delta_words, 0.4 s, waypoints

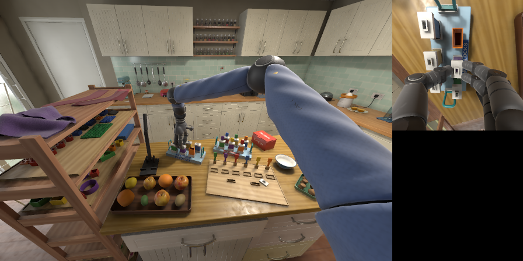R -95 532 733, 1 100 1, -40 2 -92, 19, tips 0 -22 175, 15 18 178, -15 20 177. Base. Head -5 30. Camera 642, 0 50 87, 100 0 0

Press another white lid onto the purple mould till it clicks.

R right 1 down 17 away 1 tipaway 0 close 12t500505499i500495498m500498500 B500500500 E501500
